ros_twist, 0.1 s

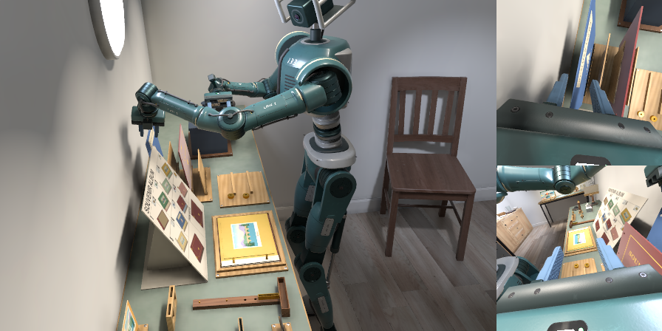R 378 -81 276, -1 98 -17, 100 1 0, 60. L 639 34 260, 14 -51 -85, -99 -1 -16, 40. Base. Camera 402 1633 909, -6 -89 -45, -99 9 -5

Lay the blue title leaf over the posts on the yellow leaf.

right_twist: {linear: {x: 0.000, y: 0.000, z: 0.000}, angular: {x: 0.00, y: 0.00, z: 0.00}}
right_gripper: {position: 0.060}
left_twist: {linear: {x: 0.001, y: -0.017, z: -0.078}, angular: {x: 0.00, y: -0.04, z: -0.03}}
left_gripper: {position: 0.040}
cmd_vel: {linear: {x: 0.000, y: 0.000}, angular: {z: 0.00}}
